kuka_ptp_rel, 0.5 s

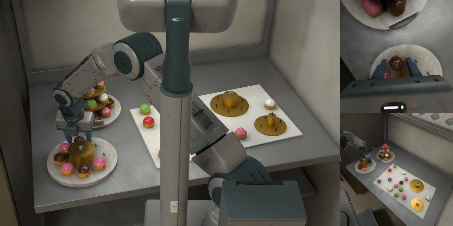R joints -47 51 4 84 -17 40 67, 482 447 34, 17 -2 -99, -9 -100 0, 52. Torso joints 538. Camera -719 163 1068, 79 0 -61, 0 -100 1

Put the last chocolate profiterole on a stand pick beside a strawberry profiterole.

PTP_REL {A1 4.45, A2 -5.91, A3 0.70, A4 4.53, A5 1.63, A6 1.48, A7 -3.35}
